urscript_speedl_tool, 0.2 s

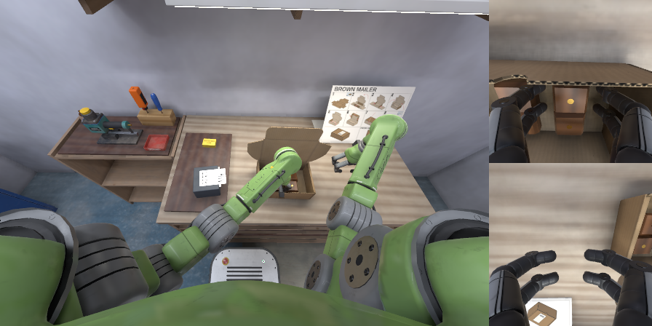R 445 605 367, 0 100 4, -100 0 0, 37, tips 18 -26 130, 18 26 130, -18 26 131, -18 -26 131. L 154 706 330, 1 100 10, -100 0 3, 76, tips 19 46 147, 18 -46 146, -18 -46 146, -18 46 147. Base. Head 0 57. Camera 728, 2 84 54, 100 -2 0

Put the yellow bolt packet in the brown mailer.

speedl(in_tool([0.000, 0.000, 0.000, 0.00, 0.00, 0.00]), a=5) # right
rq_move(181) # right
set_thumb([0.000, 0.000, 0.000]) # right
set_index([0.000, 0.000, 0.000]) # right
set_middle([0.000, 0.000, 0.000]) # right
set_ring([0.000, 0.000, 0.000]) # right
speedl(in_tool([-0.001, 0.002, -0.009, 0.00, 0.00, 0.00]), a=5) # left
rq_move(99) # left
set_thumb([0.000, 0.000, 0.000]) # left
set_index([0.000, 0.000, 0.000]) # left
set_middle([0.000, 0.000, 0.000]) # left
set_ring([0.000, 0.000, 0.000]) # left
set_base([0.000, 0.000, 0.00])
set_head([0.00, 0.00])
